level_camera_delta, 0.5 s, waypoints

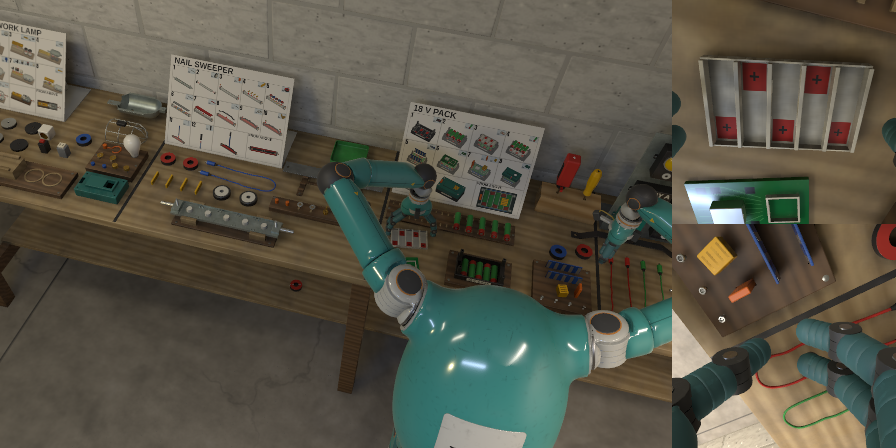R 828 1319 1045, 0 100 0, 61 0 79, 15, tips 0 -17 145, 12 16 147, -12 16 147. L 317 1444 1213, 0 100 -1, 100 0 -7, 121, tips 0 70 146, 12 -69 147, -12 -69 146. Base. Camera 1485, 5 76 65, 100 -6 0

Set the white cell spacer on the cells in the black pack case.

R501500500500501500501t500499500i500500500m500500500 L500522500500500500499t500498500i500502500m500502500 B500500500
